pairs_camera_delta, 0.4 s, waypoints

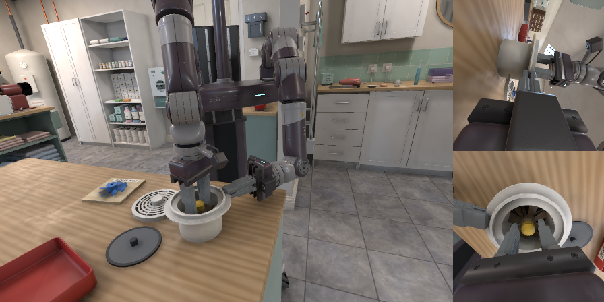R -67 123 535, 7 93 36, -54 34 -77, 40. L 6 102 569, -87 26 -43, -9 -92 -38, 4. Base. Camera 374, -7 -93 -36

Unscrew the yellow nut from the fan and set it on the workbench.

R: position x=+0 y=+0 z=+0 rotation rx=+1.3 ry=+15.1 rz=+5.9 grip=-40 | L: position x=+1 y=+1 z=+0 rotation rx=+0.7 ry=-0.2 rz=-0.3 grip=-3 | base forward=+0 left=+0 turn_left=+0.0
